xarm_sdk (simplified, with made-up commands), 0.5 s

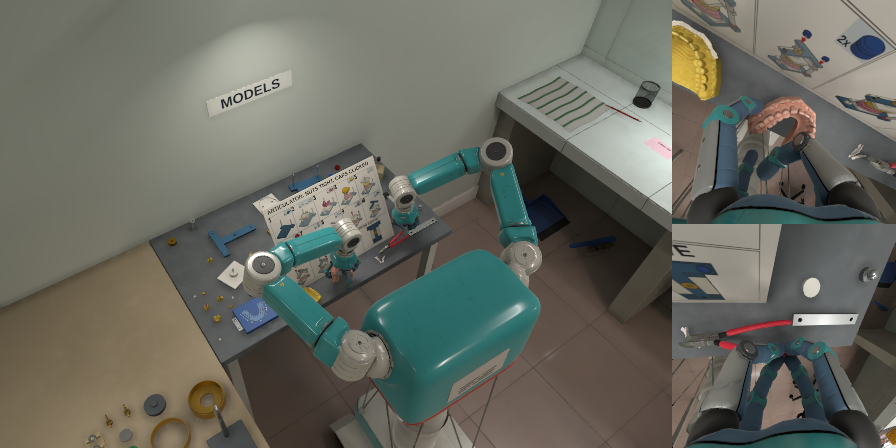R 427 -190 78, 1 -23 -97, -62 -77 17, 5, tips 0 -9 121, 10 0 122, 0 9 123, -8 0 122. L 400 85 53, 9 1 -100, 98 -19 8, 19, tips 0 -23 85, 38 0 125, 0 -56 123, -38 0 124. Base. Camera -425 641 1474, 54 -35 -77, -53 -85 2
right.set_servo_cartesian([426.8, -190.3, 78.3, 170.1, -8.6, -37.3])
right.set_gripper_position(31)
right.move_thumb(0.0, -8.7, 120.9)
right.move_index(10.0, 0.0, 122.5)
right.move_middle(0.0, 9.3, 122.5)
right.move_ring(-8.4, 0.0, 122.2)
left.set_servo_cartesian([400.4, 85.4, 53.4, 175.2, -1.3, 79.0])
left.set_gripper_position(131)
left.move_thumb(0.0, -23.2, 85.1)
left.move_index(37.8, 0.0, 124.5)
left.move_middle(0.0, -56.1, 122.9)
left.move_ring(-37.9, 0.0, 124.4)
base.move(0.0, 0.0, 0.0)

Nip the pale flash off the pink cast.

right.set_servo_cartesian([426.8, -190.3, 78.6, 170.2, -8.5, -37.3])
right.set_gripper_position(0)
right.move_thumb(0.0, 17.8, 98.4)
right.move_index(-28.5, 0.0, 82.9)
right.move_middle(0.0, -28.6, 82.8)
right.move_ring(30.0, 0.0, 81.7)
left.set_servo_cartesian([399.0, 100.5, 18.8, 174.0, -0.9, 93.4])
left.set_gripper_position(130)
left.move_thumb(0.0, -23.2, 84.5)
left.move_index(29.3, 0.0, 123.3)
left.move_middle(0.0, -56.2, 122.8)
left.move_ring(-29.1, 0.0, 122.8)
base.move(0.3, 0.0, 0.0)
